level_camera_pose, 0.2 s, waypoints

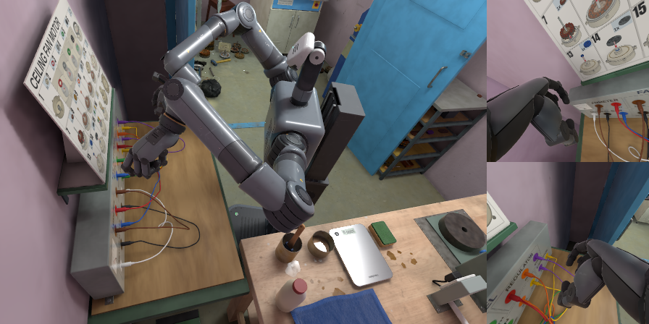R -228 663 814, -45 86 -26, -22 17 96, 18, tips 17 22 108, 26 70 109, 6 44 75, -13 41 67. L -160 568 441, -4 99 -15, 66 13 74, 18, tips 18 -22 107, 26 -70 109, 6 -44 75, -13 -40 67. Base. Camera 951, 12 74 66, 99 -16 0
R443666453455586474478517596018t500500500i500500500m500500500r500500500 L460642360496599485566513574018t500500500i500500500m500500500r500500500 B500500500

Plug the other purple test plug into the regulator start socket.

R448664449461586468468520593018 L460642360496599485566513574019i500499500m500500499
